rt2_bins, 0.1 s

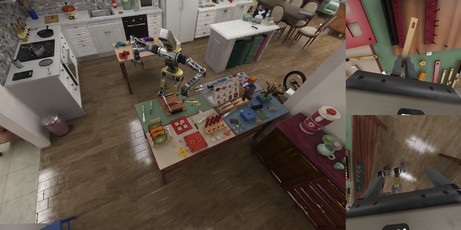R 350 -270 285, 1 0 -100, 0 -100 0, 110. L 431 431 133, 0 1 -100, -83 -56 0, 11. Base. Camera 1502 895 1407, -52 -29 -80, -52 86 3

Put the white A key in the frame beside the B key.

0 128 128 128 128 128 128 0 132 120 128 126 126 155 255 128 128 128
